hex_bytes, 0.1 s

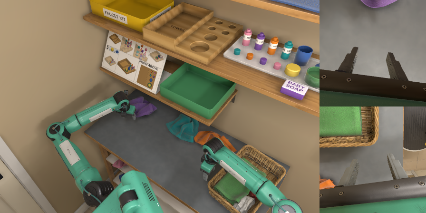R 201 1175 689, 0 100 -1, -61 0 -79, 59. L -232 1219 1113, 8 96 25, 96 -1 -29, 59. Base. Camera 1362, -3 71 70, 100 4 0

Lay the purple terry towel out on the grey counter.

80080080080080080075D86D8318CE7E18648517A4800800800
